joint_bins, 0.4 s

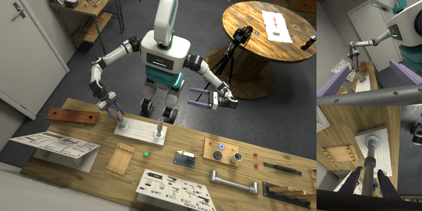R joints 77 35 -57 79 -86 83 145, 580 -108 206, 15 56 -82, -97 26 0, 54. L joints -10 54 41 110 -34 91 -73, 317 286 334, 13 -99 -7, -94 -10 -32, 128. Torso joints 334. Base. Camera 942 266 1194, -48 -15 -87, -37 93 5

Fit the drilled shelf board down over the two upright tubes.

142 136 134 125 138 146 125 108 128 128 128 128 128 128 128 255 128 128 128 128
